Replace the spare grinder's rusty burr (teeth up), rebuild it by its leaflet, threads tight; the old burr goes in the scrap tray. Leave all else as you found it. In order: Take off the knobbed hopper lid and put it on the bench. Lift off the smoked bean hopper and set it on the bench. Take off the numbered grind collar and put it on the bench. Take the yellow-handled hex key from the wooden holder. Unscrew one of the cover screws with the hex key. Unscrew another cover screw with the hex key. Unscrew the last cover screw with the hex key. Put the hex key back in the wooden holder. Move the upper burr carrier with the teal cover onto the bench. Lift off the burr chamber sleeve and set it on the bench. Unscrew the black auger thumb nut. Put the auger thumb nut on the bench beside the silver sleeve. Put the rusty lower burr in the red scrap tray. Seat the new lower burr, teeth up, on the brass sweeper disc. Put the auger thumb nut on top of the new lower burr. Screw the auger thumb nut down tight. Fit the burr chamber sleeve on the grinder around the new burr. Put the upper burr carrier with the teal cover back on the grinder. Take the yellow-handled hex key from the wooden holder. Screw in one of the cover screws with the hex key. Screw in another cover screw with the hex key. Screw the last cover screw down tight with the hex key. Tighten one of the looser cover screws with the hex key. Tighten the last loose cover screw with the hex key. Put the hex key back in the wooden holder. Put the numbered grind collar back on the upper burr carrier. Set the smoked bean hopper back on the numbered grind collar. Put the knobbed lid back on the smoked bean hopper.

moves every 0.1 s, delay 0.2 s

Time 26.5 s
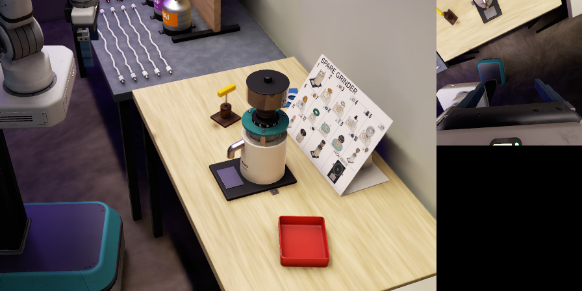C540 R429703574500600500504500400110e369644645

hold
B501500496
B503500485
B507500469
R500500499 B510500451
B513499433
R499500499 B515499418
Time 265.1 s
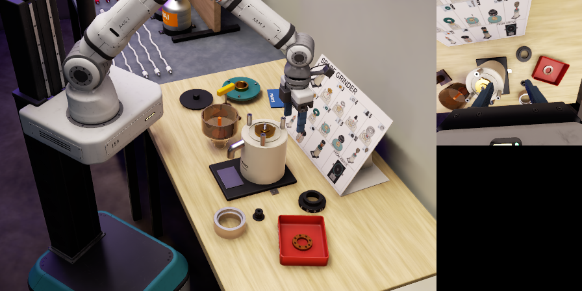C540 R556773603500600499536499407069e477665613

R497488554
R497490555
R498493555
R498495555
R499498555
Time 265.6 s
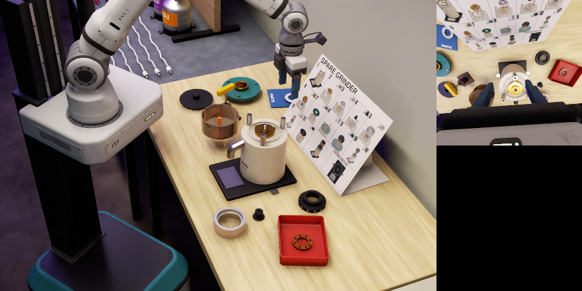C540 R554767629500600499536499407069e474662623

R499501556
R500504556
R501507555
R502511554
R503515553
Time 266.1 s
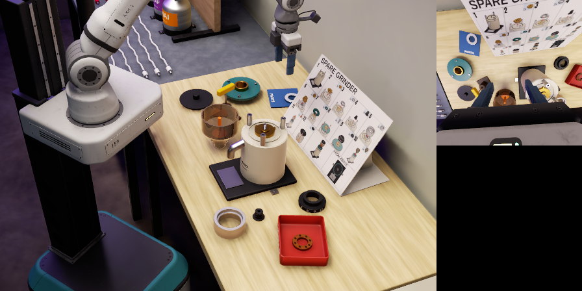C540 R554768662500600499536499407069e475665639

R504519551
R505524549
R506529546
R508533543
R509538539
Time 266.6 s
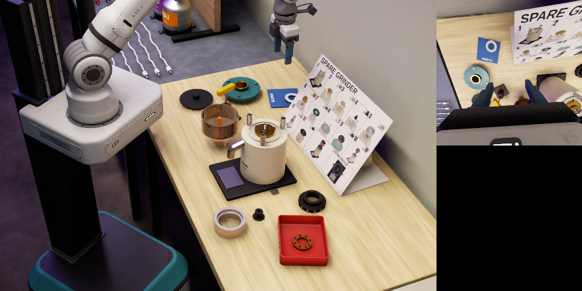C540 R555777686500600499536499407069e481674650

R510542534
R512546528
R513548523
R513550517
R514551513
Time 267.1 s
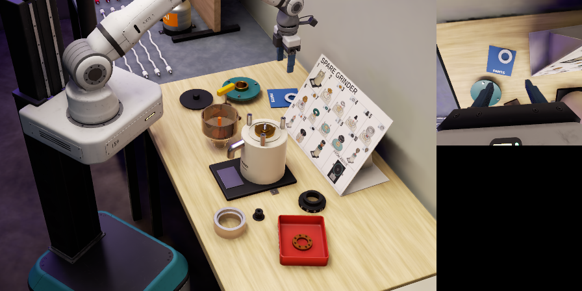C540 R561800705500600499536499407069e490693664

R514550508
R513546505
R509535502
R506523501
R503511500
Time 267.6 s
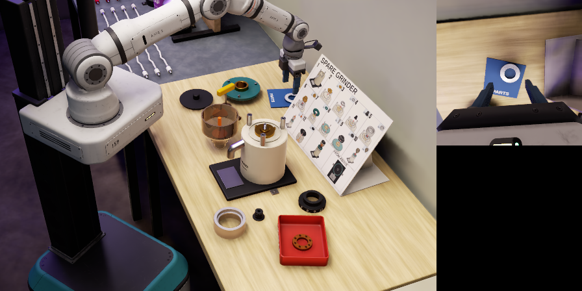C540 R568825710500600499536499407069e498718670

hold
hold
R500499500
hold
hold
hold
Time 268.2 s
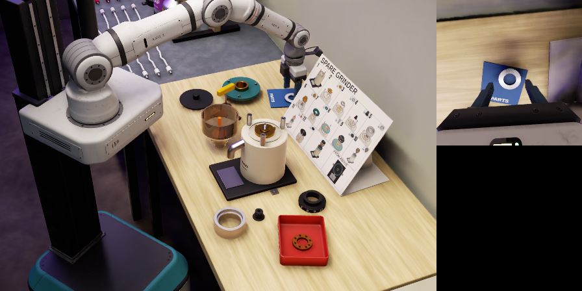C540 R569830710500600500536500407069e499725670

R502507500
R504515500
R503517499
R502511500
R500505500
hold
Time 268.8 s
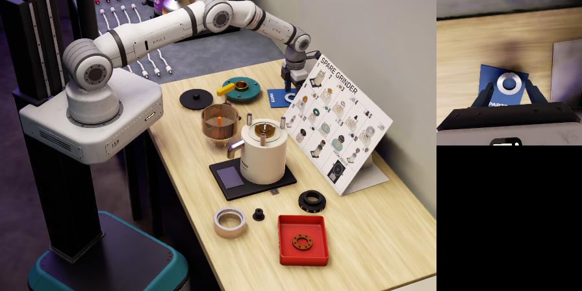C540 R570835710500600500536500407069e500731670

hold
R500500500500500500460
R500500500500500500460
R500500500500500500460
R500499500500500500460
R500499500500500500460
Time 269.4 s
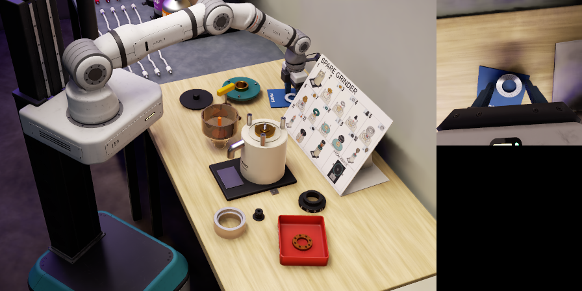C540 R570836710500600500536500407062e500731670

R500500500500500500490
R500500500500500500490
R500500500500500500490
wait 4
R500494500
R499486500
R497475500
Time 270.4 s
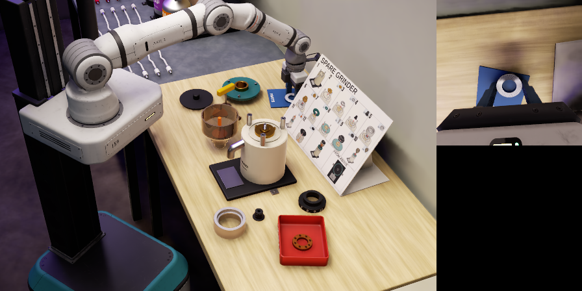C540 R570836710500600500536500407054e500731670

R494466499
R491456498
R489449496
R488447494
R487448491
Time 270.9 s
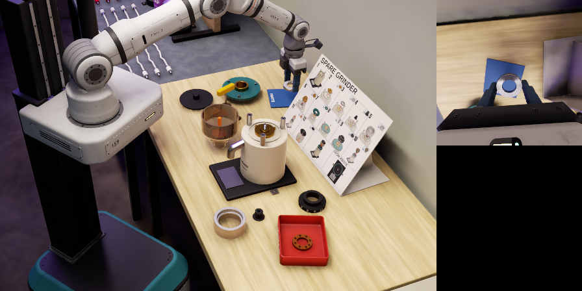C540 R567819710501600500536500407054e498717669

R487449487
R487449483
R486451479
R485454475
R485458469
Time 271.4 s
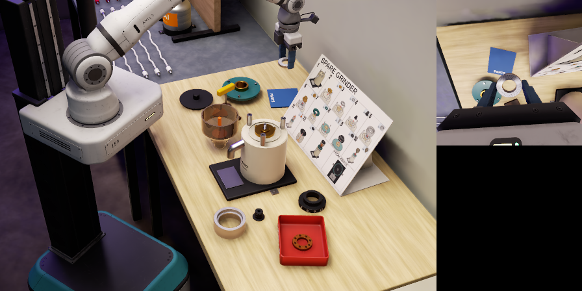C540 R560792703501600500536500407054e490692663

R485461465
R485466460
R485471457
R485477453
R486483451
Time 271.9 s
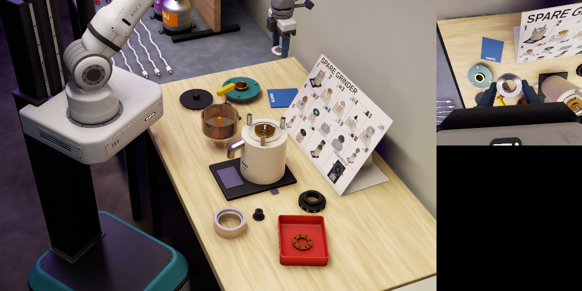C540 R552771685500600500536500407054e478672651

R487489449
R487493448
R488498447
R488503447
R490508447
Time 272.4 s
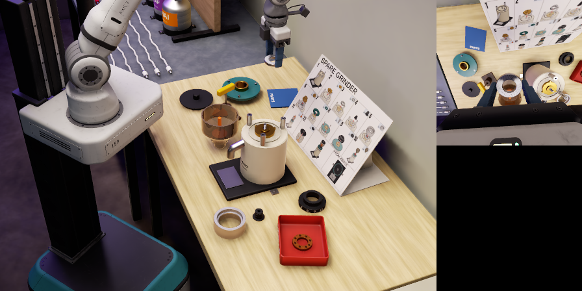C540 R545765655500600500536500407054e467659634

R490512448
R491516450
R491520451
R492526454
R493531460
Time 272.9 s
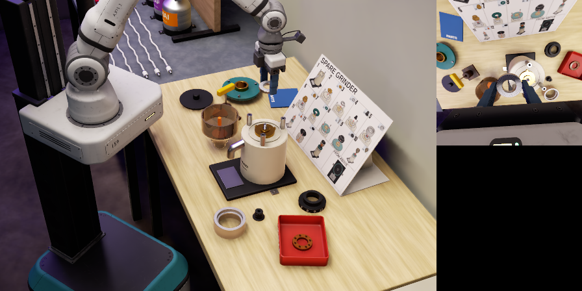C540 R540771630500600500536500407054e466657625

R496534473
R498534486
R499527496
R500518500
R500509500
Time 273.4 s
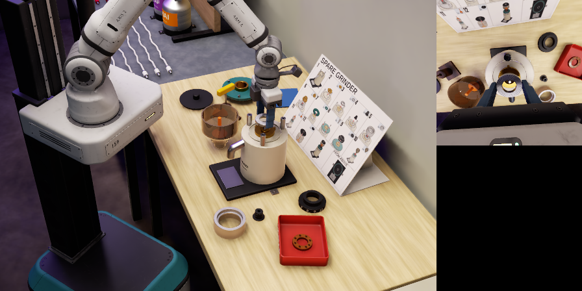C540 R538788615500600500536500407054e473661618

hold
hold
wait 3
R500501501
R501503501
R501504501
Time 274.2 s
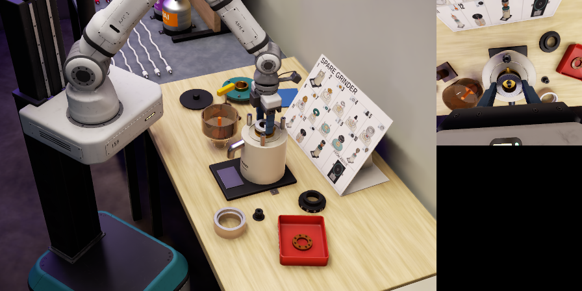C540 R538792615500600500536500407054e476664617

R501504500
R500504500
R500504500
hold
hold
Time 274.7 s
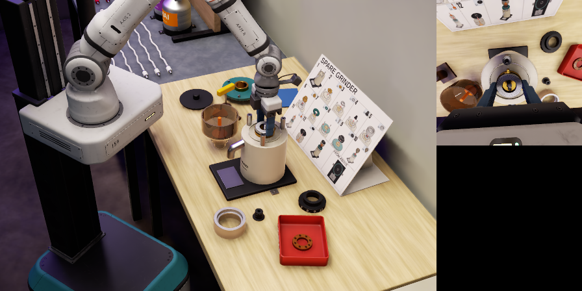C540 R538794615500600500536500407054e477665618

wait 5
R500499500500500500514
R499500500
hold
R500500500
hold
hold
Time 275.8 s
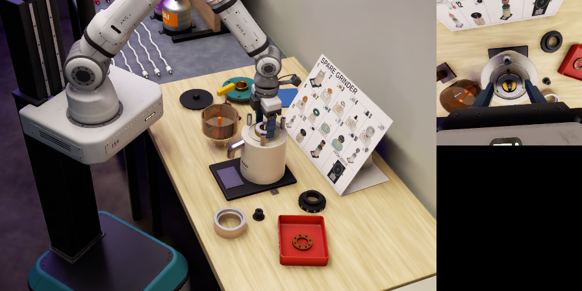C540 R538794615500600500536500407068e478665617

R500498500
R500490500
R500479499500501500466
R499466496
R498459490
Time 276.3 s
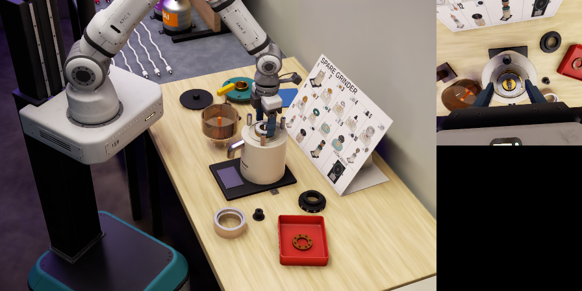C540 R538791615500600500536500407068e477664618

R497462476
R496472462
R495488452
R495503449
R494517451
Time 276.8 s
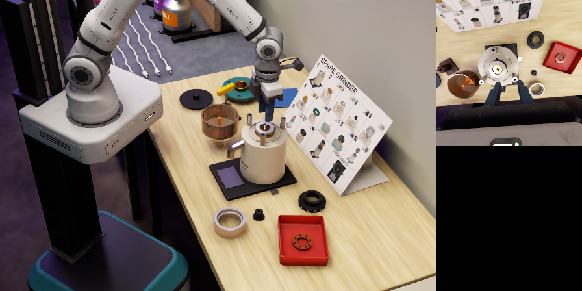C540 R537774600500600500535500406034e465657612

R495526455
R496535461
R496541467
R497545473
R497548477
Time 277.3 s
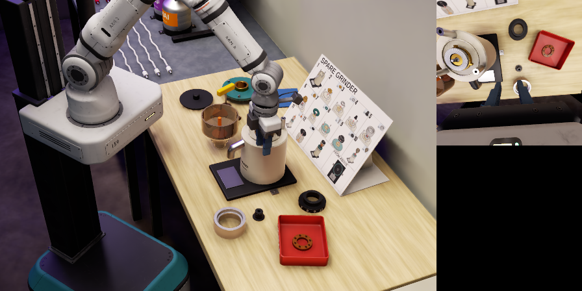C540 R534787579500600501535501406034e471662601

R498550483
R499551488
R499549492
R499545495
R499534498
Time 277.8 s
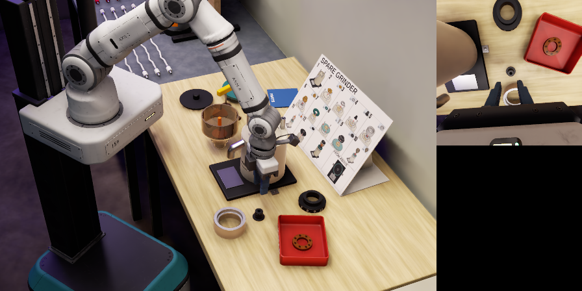C540 R533813569500600500535500406034e483677590

R499523500
R500511500
R500503500
hold
hold
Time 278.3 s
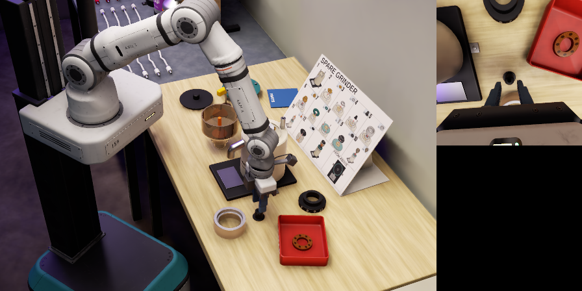C540 R533827568500600500535500406034e490688586

hold
R500506500
R500513500
R500517500
R500517500
R500513500
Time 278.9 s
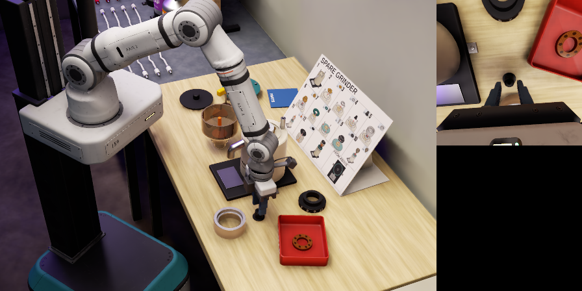C540 R533830568500600500535500406034e492690586

R500509500
R500504500
hold
R499500500500499500466
hold
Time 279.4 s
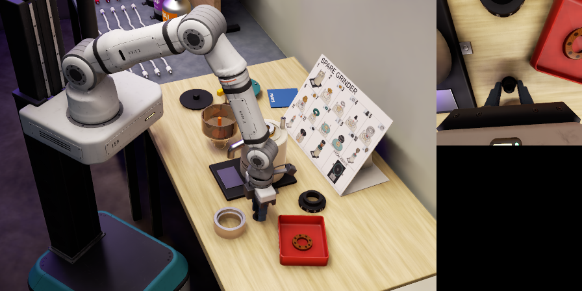C540 R534836568500600500535500406034e494695585

R500500500500500500500
hold
hold
hold
hold
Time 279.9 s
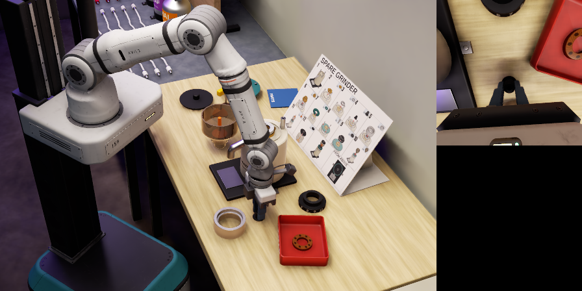C540 R533836567500600500536500407022e494695585

hold
R500493500
R500486500500498500500
R499475501500488500500
R499465502500477500500
R501454504500466500500
R501448507500459500500
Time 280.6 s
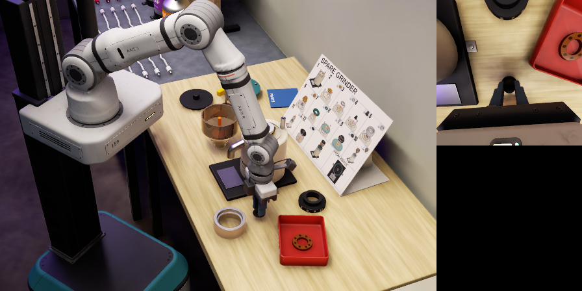C540 R533828568500600500547500412021e490687587

R501446511500456500500
R501446515500456500500
R502449520500456501500
R503451524499455500500
R504455530500455500500
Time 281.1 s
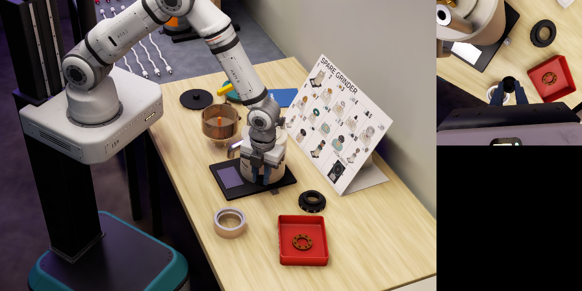C540 R534803572501600500592500461021e480672594

R504458536500456500500
R504465542500456501500
R505472547500455501500
R506483551500455500500
R506495551500456500500
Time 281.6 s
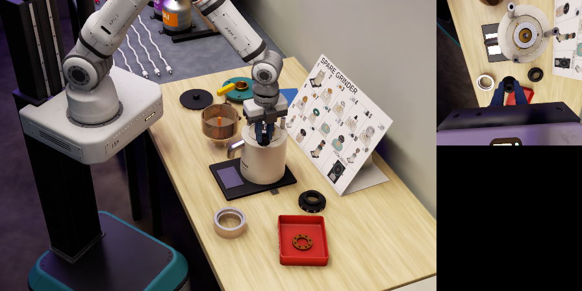C540 R535780590500600500591500541020e468659607

R504511543501460500500
R503523531501465500500
R502524516501478500500
R501519506500491500500
R500510501
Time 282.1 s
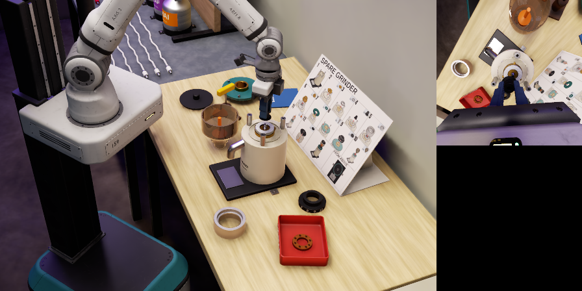C540 R538780613500600500537500593020e469659617

hold
hold
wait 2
R500501499
R500503499
R500504500
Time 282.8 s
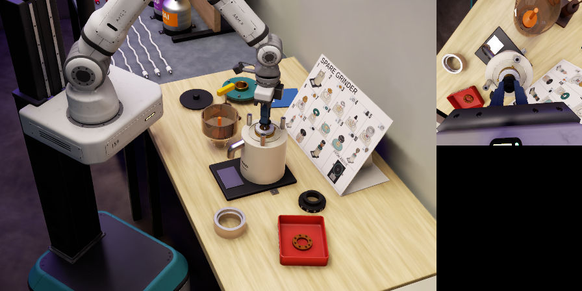C540 R538785615500600500529500596020e472661618

R500504500
R499504500
R499505500
R500505500
R500505500
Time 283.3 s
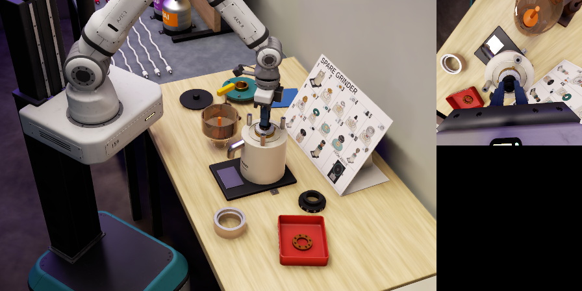C540 R538788615500600500529500596020e474662618

hold
R499505500
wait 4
R500505500
hold
hold
R500504500500512500500
R500504500500523500500
R500503500500528500500
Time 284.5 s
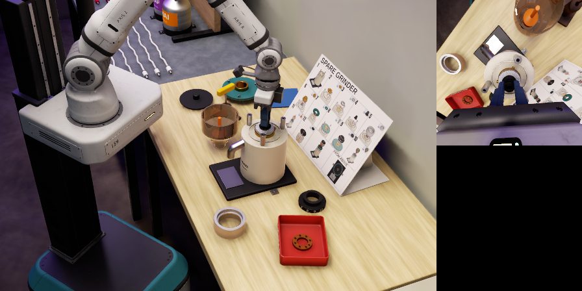C540 R538788615500600500531500595020e474662618

R500503500500530500500
R500502500501540500500
R500502500501550500500
R500502499501556500500
R500502499501557500500
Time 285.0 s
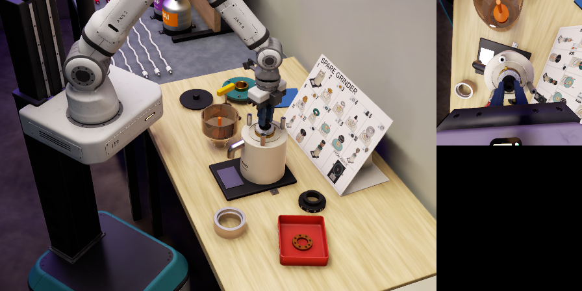C540 R538788615500600500586500551020e474662618

R500502499501557499500
R500502499501557499500
R499502499501557499500
R499502499501557499500
R499502499501557499500
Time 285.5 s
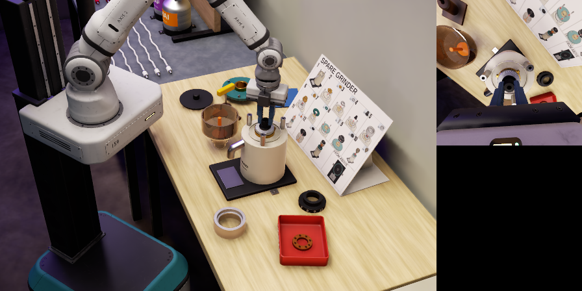C540 R538788615500600500592500461020e474662618

R499502499500557499500
R499502500500557500500
R499502500501557500500
R499502500500557499500
R499502500500557499500
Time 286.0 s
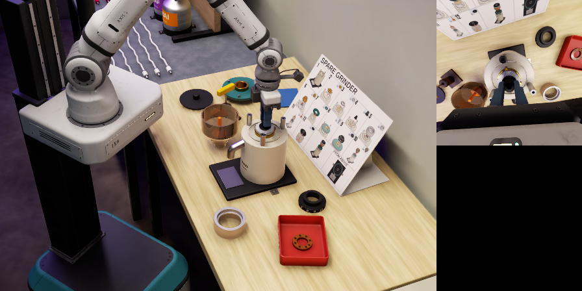C540 R538788615500600500503500400020e474663618

R499502500501557499500
R499502500501557500500
R499502500501557500500
R499502500500557499500
R499502500500557499500
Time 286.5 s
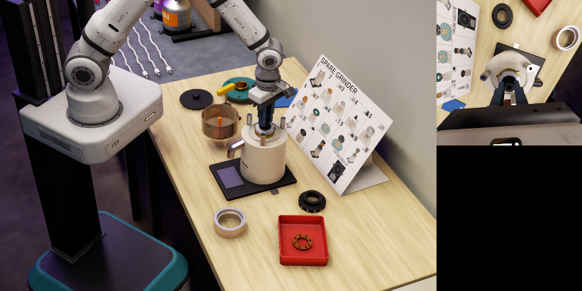C540 R538788614500600500421500438020e474663618

R499502500501557499500
R499502500501557499500
R500502500500557499500
R500502500500557499500
R500502500501557499500
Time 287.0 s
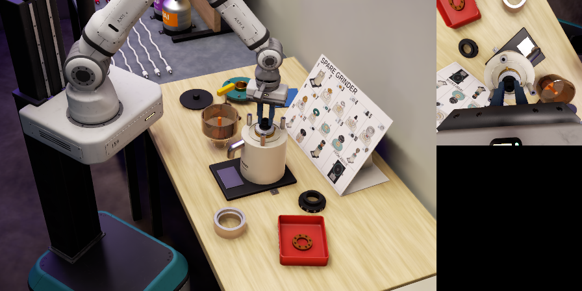C540 R538788614500600500407500536020e474663618

R500502500500557499500
R500502500500553499500
R500502500500534499500
hold
hold
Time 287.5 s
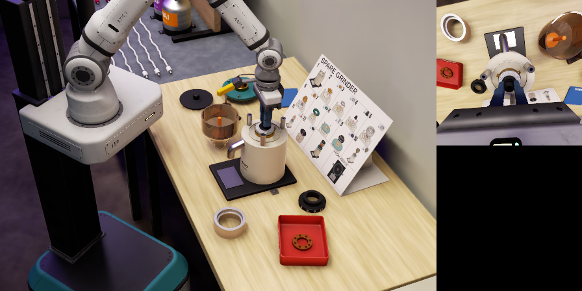C540 R538788615500600500478500598020e474663618

hold
R500500500500500500500
hold
hold
hold
R500500500500500500510
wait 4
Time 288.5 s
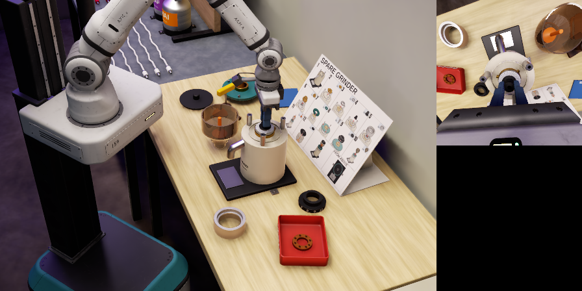C540 R538788615500600500482500598025e474663618

hold
R500500500500492500500
R500501500500471499500
R500502500500452499500
R499501500500445500500
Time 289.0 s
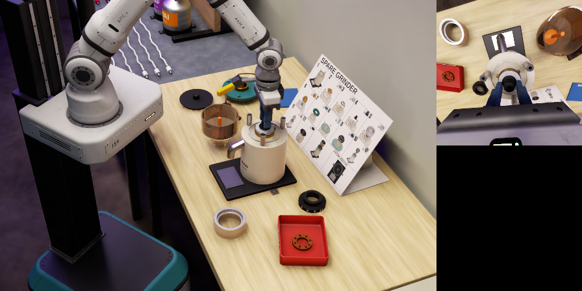C540 R538788615500600500473500596030e474663618

R500500500500444500500
R500500500500444500500
R500500500499444500500
R500500500499443500500
R500500500500443500500
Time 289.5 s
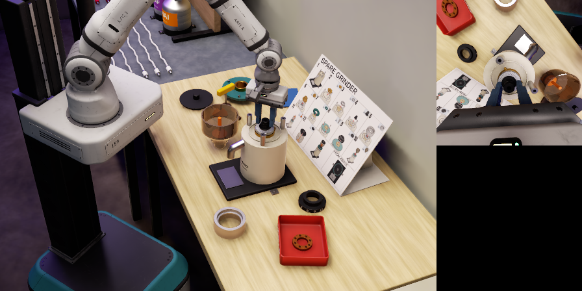C540 R538789614500600500402500518030e475663618

R500500500500444500500
R500500500500444500500
R500500500500444500500
R500500500500444500500
R500500500499444500500
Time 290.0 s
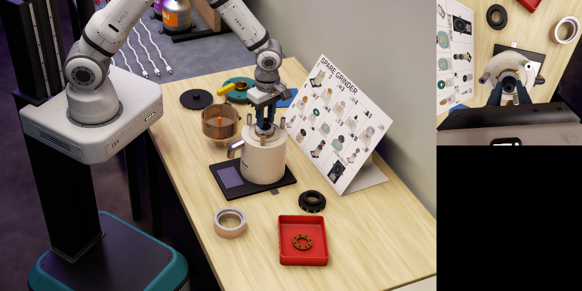C540 R538789615500600500428500431030e475663617

R500500500499443500500
R500500500500443500500
R500500500500444500500
R500500500500444500500
R499499500499444500500
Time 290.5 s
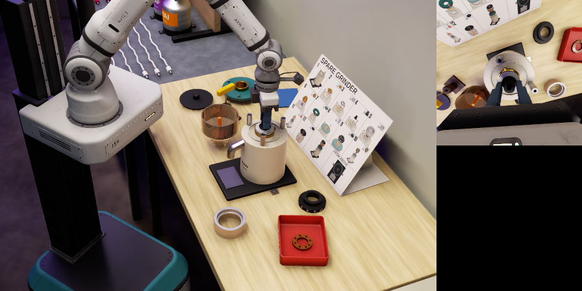C540 R538789614500600500533500406030e475663617

R499499500499444500500
R500500500500444500500
R500500500500444500500
R500500500500443500500
R500500500500443500500
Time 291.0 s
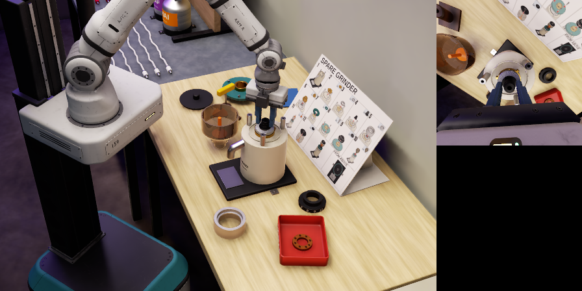C540 R538789614500600500598500480030e475663617

R500500500500444500500
R500500500500444499500
R500500500500444499500
R500500500499444500500
R500500500499452500500
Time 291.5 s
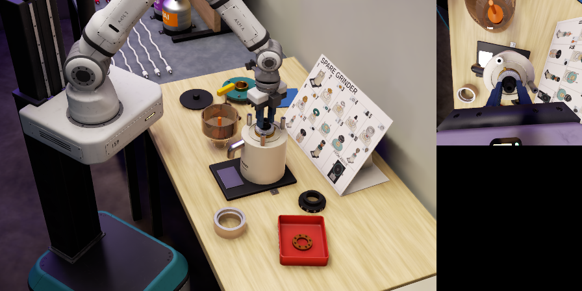C540 R538789615500600501566499575030e475663617

R500500500500473500500
hold
hold
R500500500500500500470
hold
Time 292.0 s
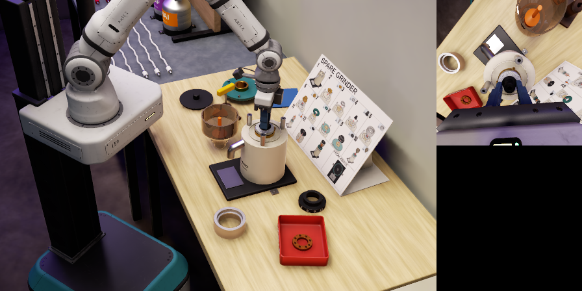C540 R538789614500600500527500596030e475663617

hold
hold
hold
hold
R500499500500509500500
R500499500500530500500
